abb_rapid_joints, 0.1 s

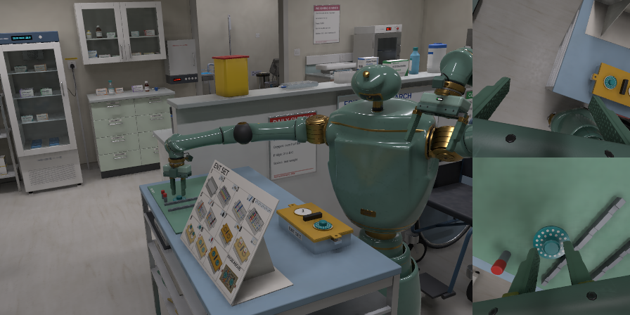R joints 92 71 -82 38 124 -101 -22, 459 -710 41, 6 2 -100, -33 94 0, 34. L joints 143 58 -84 105 151 -121 73, 477 262 389, 41 -17 -90, -38 -93 1, 110. Torso joints 231. Base. Camera 1574 504 679, -75 -60 -29, -61 79 -5
T_ROB_R: MoveAbsJ [92.2,71.4,-81.9,37.6,123.6,-100.9,-22.4], vmax, fine, tool0;
T_ROB_R: g_MoveTo 34.2;
T_ROB_L: MoveAbsJ [143.0,57.6,-84.4,104.8,151.4,-121.3,72.6], vmax, fine, tool0;
T_ROB_L: g_MoveTo 110.0;
Set_torso [231.3];
Set_base [0.0,0.0,0.0];

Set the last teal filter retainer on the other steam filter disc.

T_ROB_R: MoveAbsJ [91.8,70.9,-84.6,36.7,124.8,-98.1,-24.1], vmax, fine, tool0;
T_ROB_L: MoveAbsJ [142.9,57.5,-84.4,104.9,151.3,-121.2,72.5], vmax, fine, tool0;
Set_base [0.0,-0.1,0.0];
